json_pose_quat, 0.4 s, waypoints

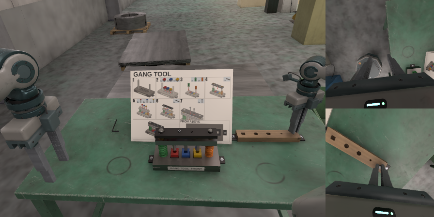R 582 -451 907, 0 0 -100, 7 -100 0, 9. L 486 378 1088, 0 1 -100, 94 -35 0, 57. Base. Camera 45 193 1485, 82 -18 -54, -26 -96 -7
{"right": {"position": [0.582, -0.451, 0.907], "rotation": [0.001, -0.999, -0.034, -0.001], "gripper": 0.009}, "left": {"position": [0.486, 0.378, 1.088], "rotation": [0.004, -0.820, -0.572, -0.002], "gripper": 0.057}, "base": [0.000, 0.000, 0.000]}

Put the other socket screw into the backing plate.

{"right": {"position": [0.582, -0.450, 0.936], "rotation": [0.001, -0.999, -0.038, 0.000], "gripper": 0.000}, "left": {"position": [0.486, 0.377, 1.088]}}
